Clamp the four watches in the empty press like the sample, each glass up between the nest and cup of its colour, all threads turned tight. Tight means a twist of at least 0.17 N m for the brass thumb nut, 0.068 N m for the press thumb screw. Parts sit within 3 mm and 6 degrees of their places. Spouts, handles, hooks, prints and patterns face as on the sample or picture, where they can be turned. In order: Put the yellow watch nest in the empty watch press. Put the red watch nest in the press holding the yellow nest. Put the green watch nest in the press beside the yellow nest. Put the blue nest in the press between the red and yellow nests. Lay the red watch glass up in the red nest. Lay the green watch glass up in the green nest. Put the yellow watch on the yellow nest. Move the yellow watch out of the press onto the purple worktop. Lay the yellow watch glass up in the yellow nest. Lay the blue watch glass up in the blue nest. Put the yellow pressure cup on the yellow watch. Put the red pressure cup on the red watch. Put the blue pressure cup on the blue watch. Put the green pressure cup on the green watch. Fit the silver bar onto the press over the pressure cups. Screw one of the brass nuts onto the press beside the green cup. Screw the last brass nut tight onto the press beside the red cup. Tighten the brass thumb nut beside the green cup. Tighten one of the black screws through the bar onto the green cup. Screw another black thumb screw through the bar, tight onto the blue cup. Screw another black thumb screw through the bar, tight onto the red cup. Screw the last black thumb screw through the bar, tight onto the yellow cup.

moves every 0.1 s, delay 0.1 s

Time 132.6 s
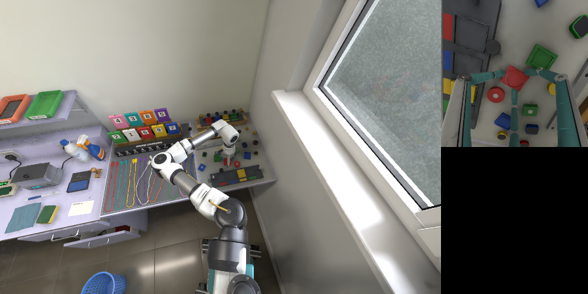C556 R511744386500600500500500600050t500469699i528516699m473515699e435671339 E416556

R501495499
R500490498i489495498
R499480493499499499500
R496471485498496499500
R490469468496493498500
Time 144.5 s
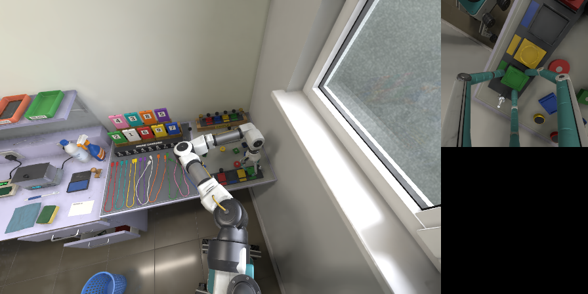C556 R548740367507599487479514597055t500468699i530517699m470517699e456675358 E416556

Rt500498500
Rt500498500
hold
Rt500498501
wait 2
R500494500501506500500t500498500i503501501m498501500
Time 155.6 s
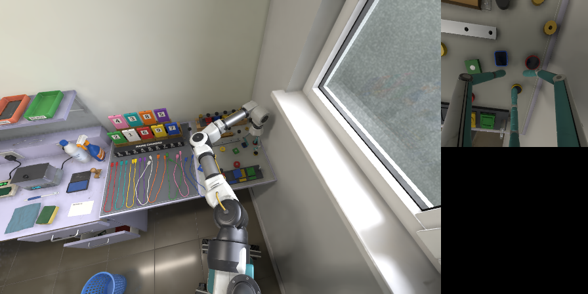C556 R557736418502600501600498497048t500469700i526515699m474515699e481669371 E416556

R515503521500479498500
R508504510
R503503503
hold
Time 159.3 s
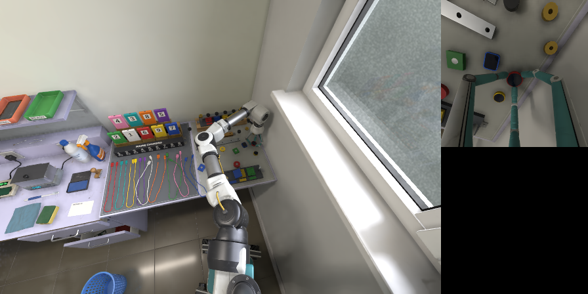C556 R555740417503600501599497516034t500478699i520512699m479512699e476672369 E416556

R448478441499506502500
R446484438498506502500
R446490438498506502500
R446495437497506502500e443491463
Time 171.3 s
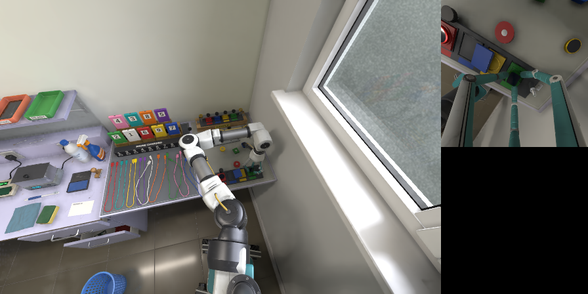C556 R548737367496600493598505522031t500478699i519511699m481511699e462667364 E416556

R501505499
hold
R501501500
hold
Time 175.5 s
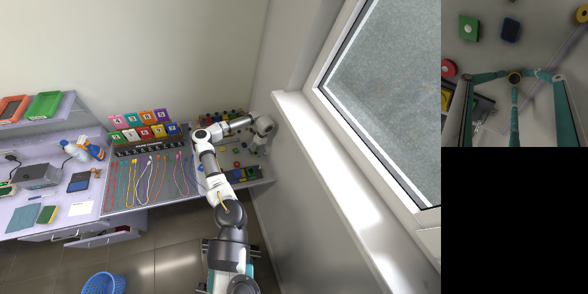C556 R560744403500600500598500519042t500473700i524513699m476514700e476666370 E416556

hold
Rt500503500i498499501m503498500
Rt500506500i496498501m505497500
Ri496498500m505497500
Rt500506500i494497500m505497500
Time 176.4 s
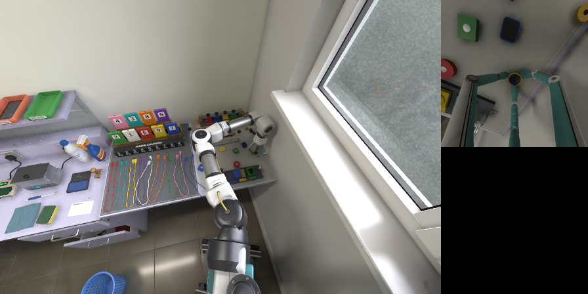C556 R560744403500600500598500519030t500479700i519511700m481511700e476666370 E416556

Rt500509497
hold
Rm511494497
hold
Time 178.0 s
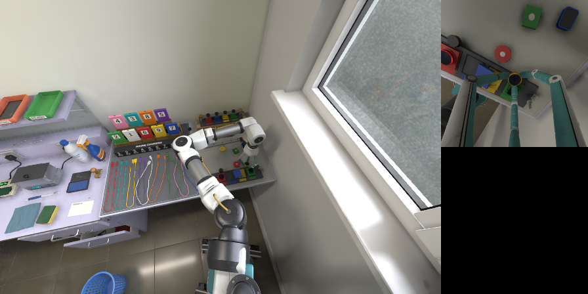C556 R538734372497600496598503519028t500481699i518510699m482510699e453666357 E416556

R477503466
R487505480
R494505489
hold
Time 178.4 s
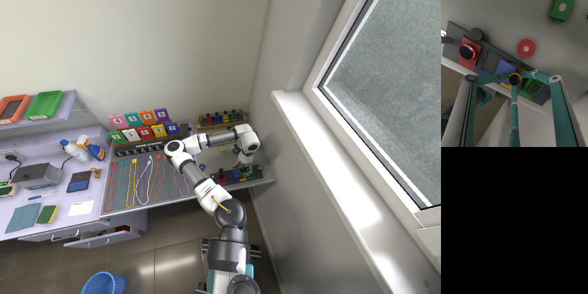C556 R532736364496600495598505519028t500481699i518510699m482510699e447667353 E416556

hold
hold
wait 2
R501504500
R500507500
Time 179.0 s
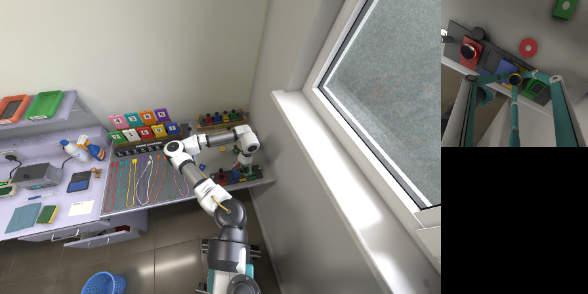C556 R532736364496600495598505519028t500481699i518511699m482511699e447667353 E416556

R500509500
R500509500t500506499i489494497
R500509500
R500509500
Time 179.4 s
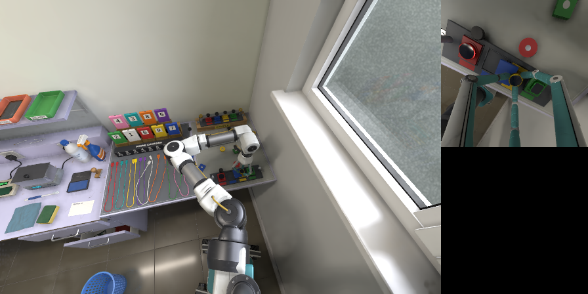C556 R532737364496600495598505519028t500482698i518512699m482512699e447667354 E416556

hold
hold
R500508500501500499500
R500509500503500498500
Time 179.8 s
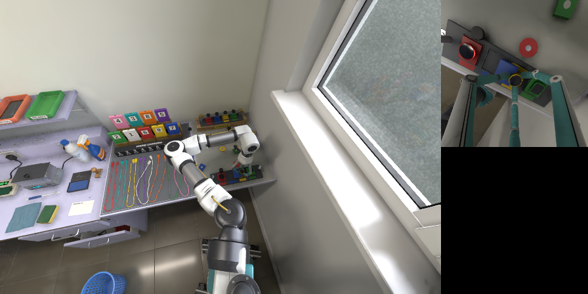C556 R532737365496600495598505519028t500482698i518512699m482511699e447667354 E416556

R500509499504500497500
R499509499505500496500t500505499i492495498m508495498
Rt500502500i497498500m503498500
Rt500499500i500501500m499500500
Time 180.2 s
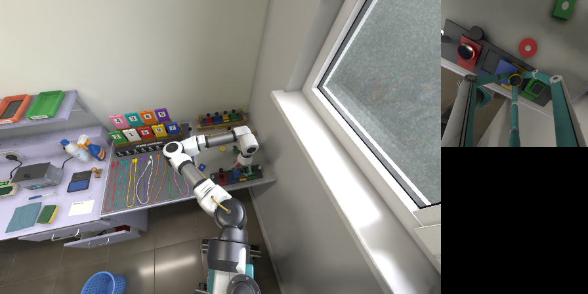C556 R532737365499600499598502519028t500481698i519511699m482511699e445668352 E416556

Rt500498501i500501500m499501500
Rt500497501i501501499m498501499
Rm499501500
Rt500497502m499500500
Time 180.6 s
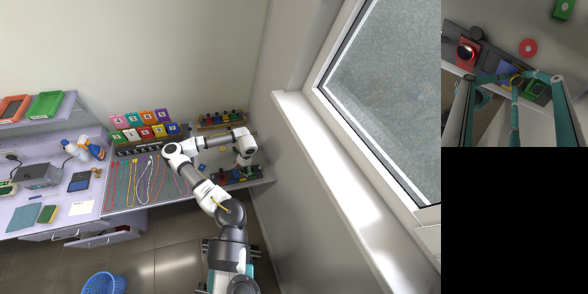C556 R532738365499600499598501519031t500482696i521513699m480512699e445668352 E416556

Rt500496502
Rt500496503
Rt500495503
Rt500495504
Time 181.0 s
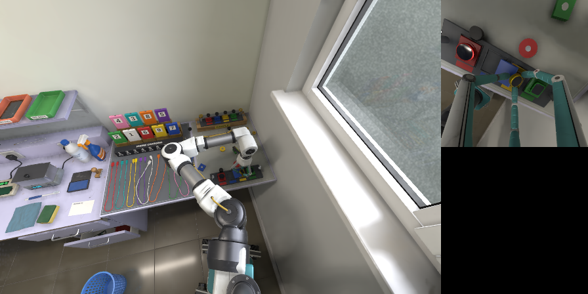C556 R532738365499600499598501519032t500481696i521513699m479512699e445668352 E416556

Rt500494504
hold
Rt500493503
Rt500493503
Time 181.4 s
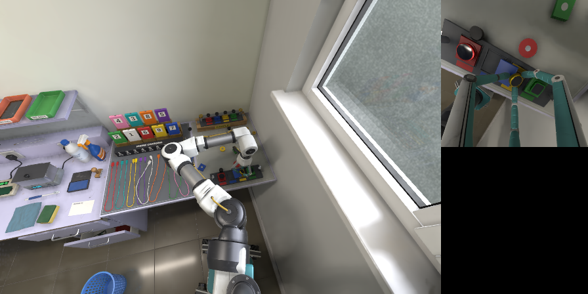C556 R532737365499600499598501519032t500481698i521513699m479512699e445668352 E416556

R501507500t500491503i501501500m499501500
R502503500t500491503
R503497499t500490503
R505491498t500491503i499499500
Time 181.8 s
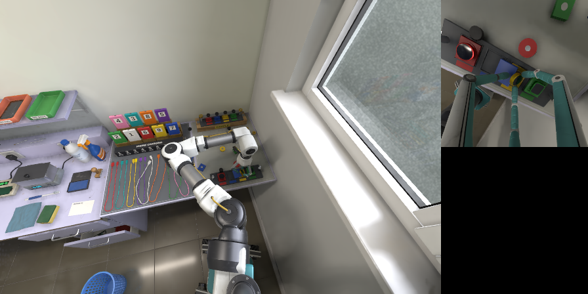C556 R532737365499600499598501519037t500477699i522514699m479513699e445667352 E416556

R508487497i499499500
R509488495501500499500t500502499
R508494495t500504499i501500501m499500500e505504504
R506500496t500503499
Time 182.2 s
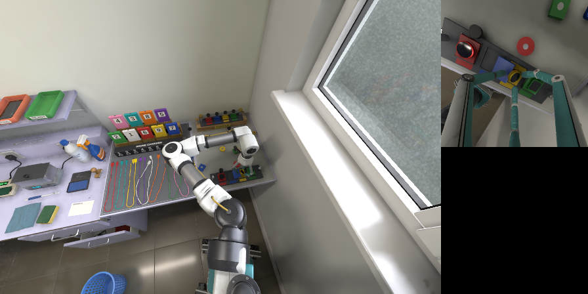C556 R534734363500600500598500519039t500472700i521513699m478513699e446667352 E416556

R503504498
Ri501500500
hold
hold
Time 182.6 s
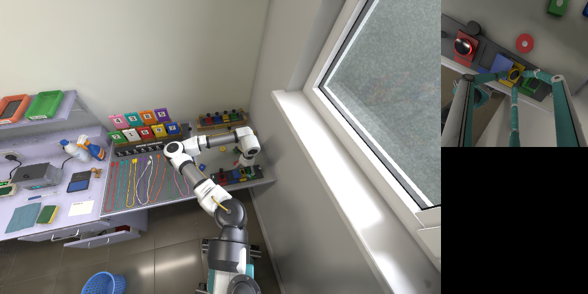C556 R535735362500600500598500519039t500474700i522513700m478513699e447668352 E416556

hold
R501504499
R501509499
R501511499
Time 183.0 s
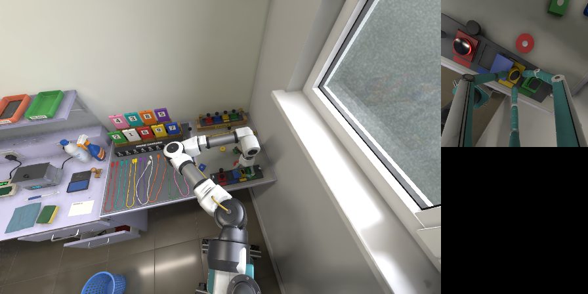C556 R535736363500600500598500519039t500475699i523513699m478513699e447668352 E416556

R501510499t500502500i498498500m502498500
R502510499t500502501i496497500m504497500
hold
Ri496498500m504498500
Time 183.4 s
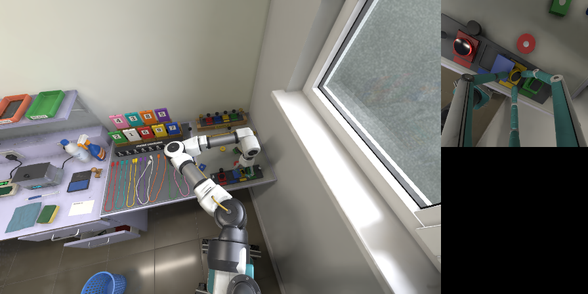C556 R535737363499600500598501519032t500477698i519511699m481511699e448668354 E416556

Ri496498500m504498500
Ri496498500m504498500
Rt500496502i500500499m504498500
Ri501500500m504498500
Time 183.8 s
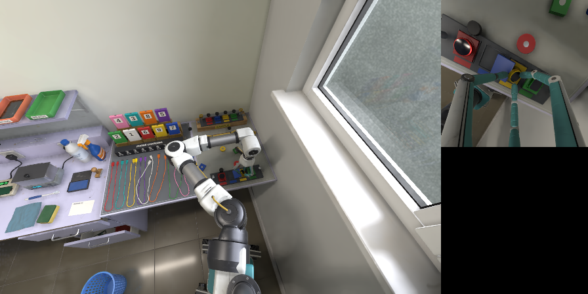C556 R535737364498600500598502519027t500476698i517510700m486508699e448668355 E416556

Rm504498500
Rt500496502m504497500
Rm504497500
Rm504497500
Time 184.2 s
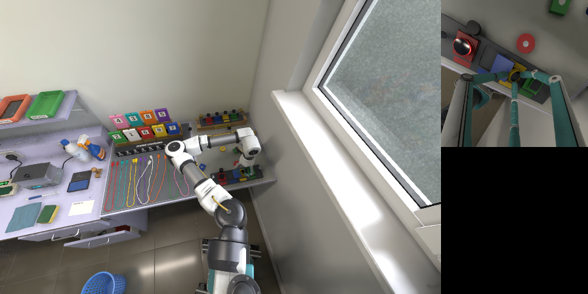C556 R535737364498600500598502519025t500475698i518510700m490506700e448668355 E416556

Rt500496502m504498500
Rm505498500
Rt500498502i497498499m503499499
Rt500500501i494496498m504497497
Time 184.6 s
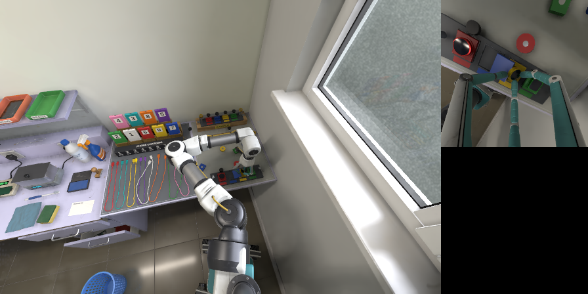C556 R535737364498600500598502519023t500475697i518510700m494504700e448668355 E416556

Ri494497498
Ri496498499m504497498
Rt500500502
hold
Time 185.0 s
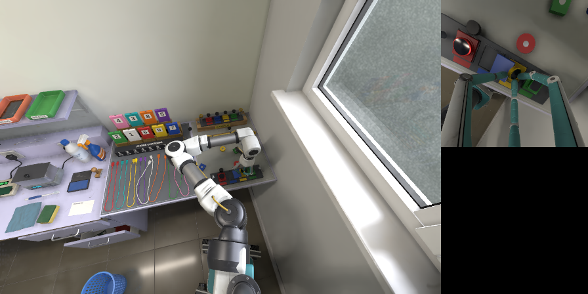C556 R535737364498600500598502519016t500475697i512507698m496502698e448668355 E416556

hold
R499508501
R496508502
R494508503
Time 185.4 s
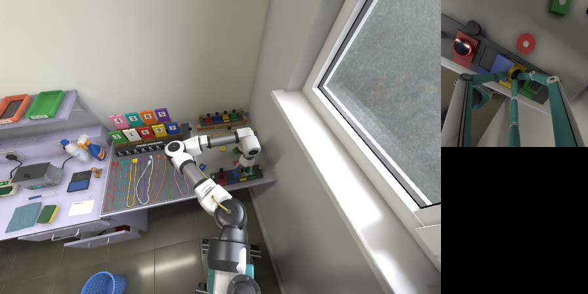C556 R535737364498600500598502519015t500477697i512507698m496502698e447668355 E416556

R494508504
R495508505
R496508504t500498502i499499500
Rt500498502i502501501m496500501
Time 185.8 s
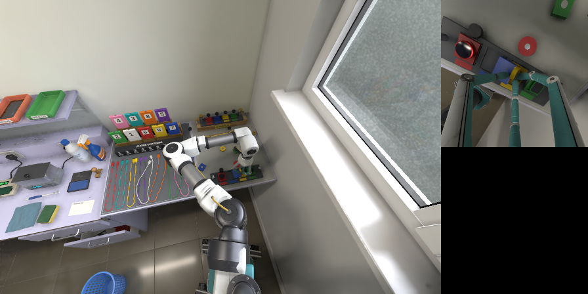C556 R533737365499600500598501519015t500477697i512507698m497505698e446668353 E416556

Rt500496502i508505501m487505501
Rt500495502i512507501m480508501
Rt500494503i512506501m483509501
Rt500493503
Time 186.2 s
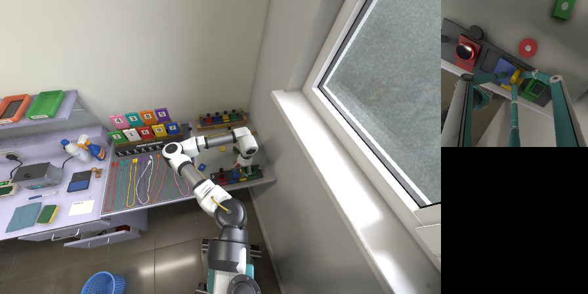C556 R532737365499600500598501519036t500477697i522513699m479512699e445668353 E416556

Rt500492503i502501500m497502500
Rt500491504
Rt500491504
hold
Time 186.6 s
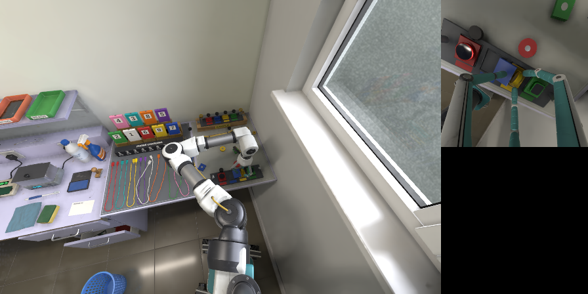C556 R532737365499600500598501519044t500472699i524514699m476514700e445668353 E416556

Rt500494503
hold
Rt500498502
hold
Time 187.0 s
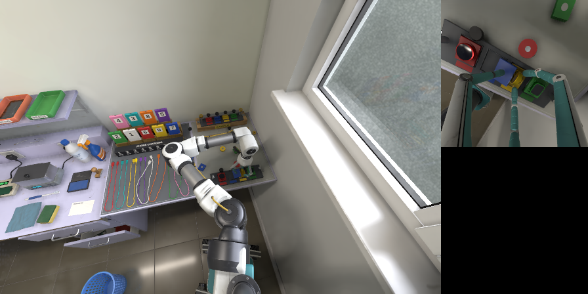C556 R532737365498600500598502519047t500467701i524514699m476514700e446668353 E416556

Rt500501501
R502505500t500502501
R505502501500502501500t500503500
R508499503499504504500t500504500
R510497504499504505500t500505500
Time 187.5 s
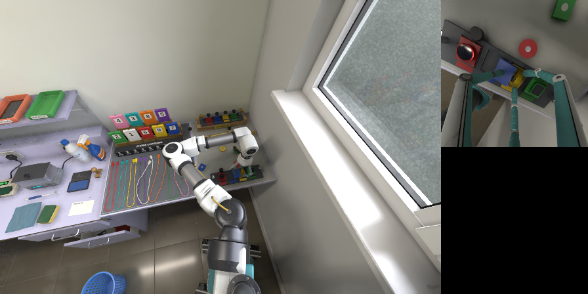C556 R533737365497600500598503519047t500467701i524514699m476514700e448667354 E416556

R509496503499504505500t500507499i498499500m502498500
R506496501t500509499i496498500m504497500
Rt500509499m504497500
Rt500507499i496498500m504498500
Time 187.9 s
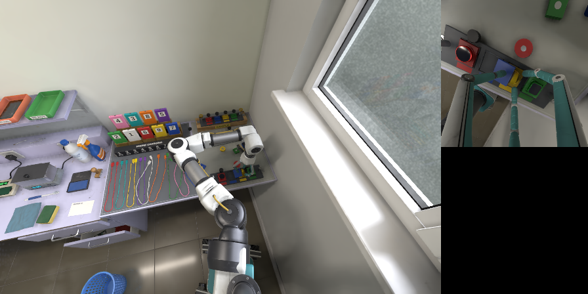C556 R534737365492600498599509515038t500474700i522513699m478512700e452665357 E416556

Rt500507499i496498500m505498500
Rt500506499i496498500m504498500
Rt500505500i496498500m504498500
Rt500504500i497498500m504497500
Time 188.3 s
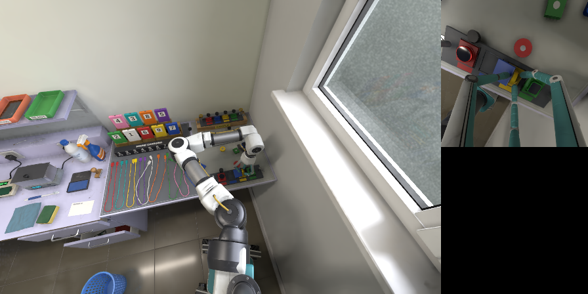C556 R534736365492600499599509514025t500482699i517510699m484510699e452665357 E416556

Rt500504500i497498500m504497500
Rt500505500i497498500m501500500
Rt500505500i497498500m499500500
Rt500505500i497498501
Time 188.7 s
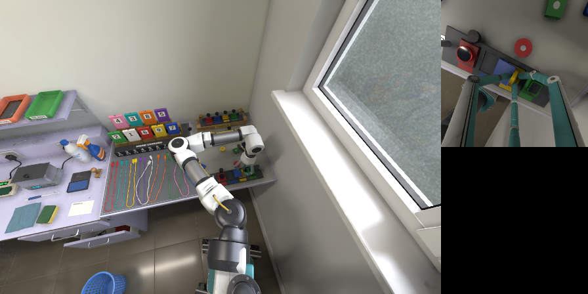C556 R534736365491600499599509514019t500485700i513508699m486508700e452665357 E416556

Rt500506500i497498501
Rt500507500i500499500
Rt500503499i501500499
Rt500506497i493495497m506496498
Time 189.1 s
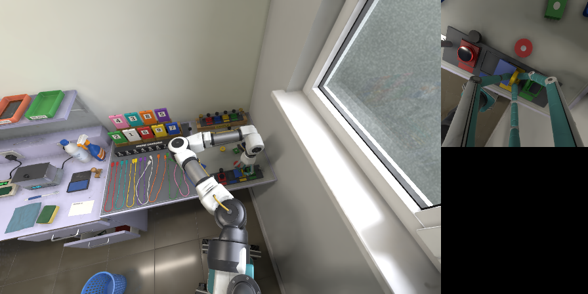C556 R534736365491600499599509514018t500486701i512508700m485509700e452665357 E416556

Rt500509496i488492496m510494496
hold
Ri492494497m508495497
Ri495493498
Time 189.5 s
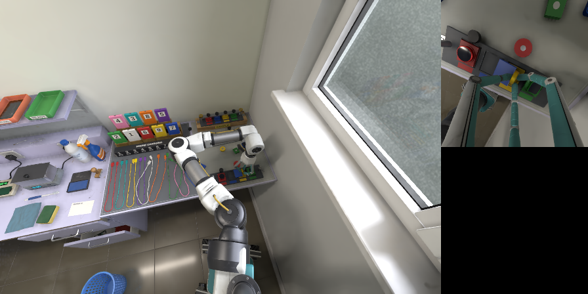C556 R534736365491600499599509514013t500487699i508507699m487508699e452665357 E416556

hold
hold
R501492499
R501484499
R501481499i495493497m506494498
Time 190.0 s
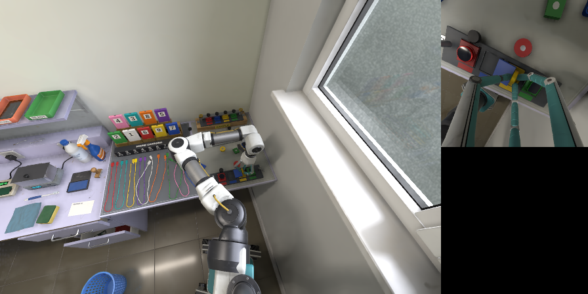C556 R534735365492600499599509514013t500488699i509506699m488508699e452665357 E416556

R501482499e500489501
hold
hold
hold
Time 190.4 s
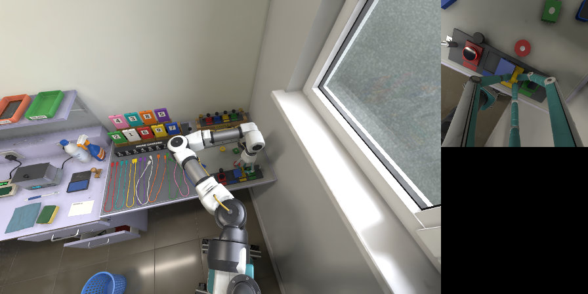C556 R534731365492600499599508514012t500488699i509506699m488508699e451662357 E416556

R501498499
hold
Ri496493498m506493498
hold
R501499500501497500500
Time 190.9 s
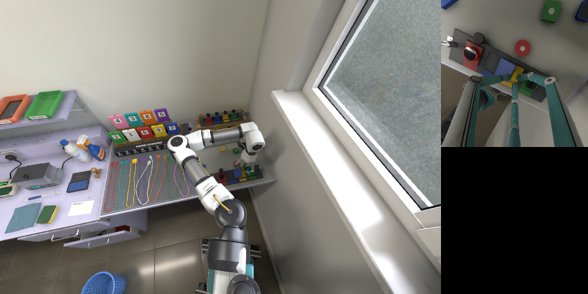C556 R534730365492600499599508514013t500487699i509506699m488508699e452662357 E416556

R502499502502492500500
R504499508507482500500
R507500514511473500500
R510503521516465499500
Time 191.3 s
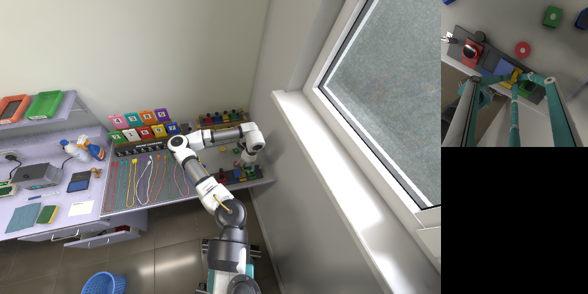C556 R535730367492600503595507529013t500487699i509506699m488508699e452661358 E416556

R512505527520461497500m505493497
R513507531523459495500
R514507532524459493500
R514508533524459491500
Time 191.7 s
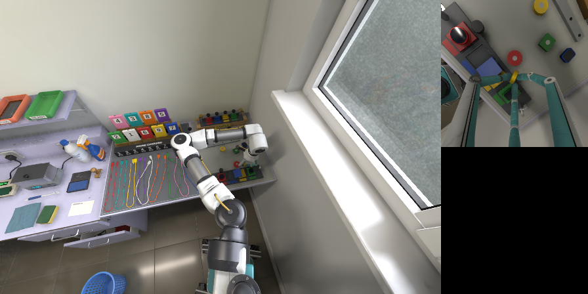C556 R538733378490597521574493567013t500487699i509506699m488507699e456661361 E416556

R514508533524460489500e515510509
R514509533525461486500t500506499i498495499m503495499e515514507
R514509533525462484500
R513509530524463482500
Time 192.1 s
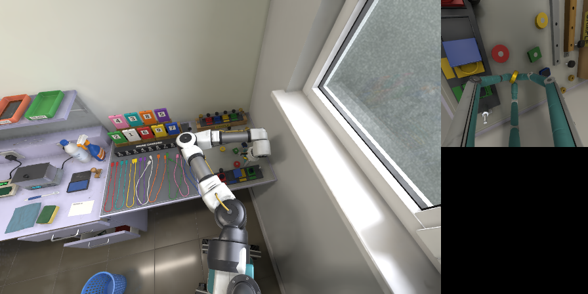C556 R542735390489590541538465586013t500487700i509506700m487507699e461665363 E416556

R511509527521465482500
R508508519516471484500
R506507513511479487500
R503505506506488492500
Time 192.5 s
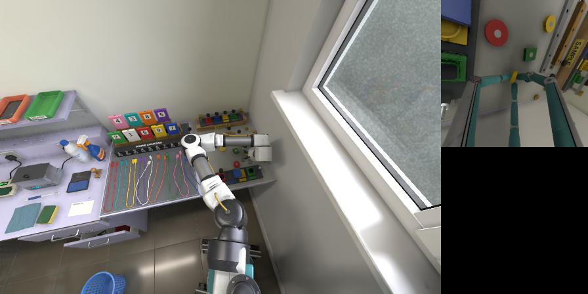C556 R544738398488583555501445584013t500487700i509506700m487507699e464669365 E416556

R502504502
R501505500
R501508499
R501508499
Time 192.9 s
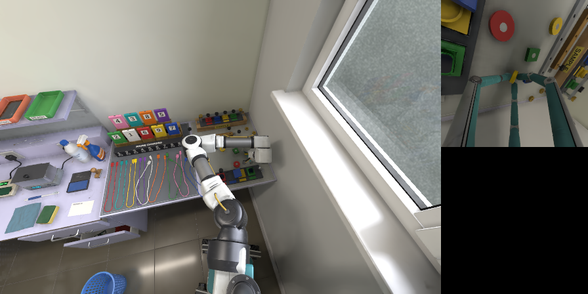C556 R545740399488582556495443582013t500487700i509506700m487507699e465670364 E416556

R501507499t500505498i499496499m502497499
Rt500502500i500499500m501499500
Rt500499500i501500500m499500500
Rt500499500i501501500m499500500
